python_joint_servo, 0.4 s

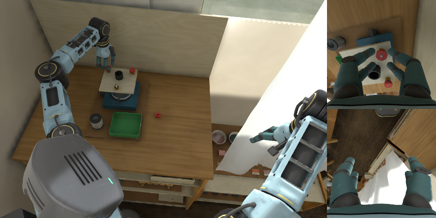R joints 131 -2 -136 30 -32 107 113, 560 -108 475, 0 0 -100, 0 100 0, 112, tips 19 -66 131, 19 66 131, -19 66 131, -19 -66 131. L joints 86 89 -82 59 88 -94 -166, 357 685 219, 0 0 -100, 72 69 0, 26, tips 18 21 131, 19 -21 131, -19 -21 131, -19 21 131. Torso joints 784. Base. Camera 137 -150 1052, 33 46 -82, 86 -51 5
right.servo_j([2.287, -0.029, -2.370, 0.526, -0.564, 1.863, 1.975])
right.gripper.move(0.112)
right.move_thumb(0.019, -0.066, 0.131)
right.move_index(0.019, 0.066, 0.131)
right.move_middle(-0.019, 0.066, 0.131)
right.move_ring(-0.019, -0.066, 0.131)
left.servo_j([1.510, 1.547, -1.436, 1.031, 1.535, -1.633, -2.898])
left.gripper.move(0.026)
left.move_thumb(0.018, 0.021, 0.131)
left.move_index(0.019, -0.021, 0.131)
left.move_middle(-0.019, -0.021, 0.131)
left.move_ring(-0.019, 0.021, 0.131)
torso.move(0.784)
base.move(0.000, 0.000, 0.000)

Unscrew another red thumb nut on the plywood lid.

right.servo_j([2.287, -0.028, -2.370, 0.528, -0.564, 1.862, 1.975])
left.servo_j([1.465, 1.555, -1.461, 1.043, 1.567, -1.572, -2.873])
left.gripper.move(0.012)
left.move_thumb(0.018, 0.013, 0.131)
left.move_index(0.019, -0.014, 0.131)
left.move_middle(-0.019, -0.014, 0.131)
left.move_ring(-0.019, 0.014, 0.131)
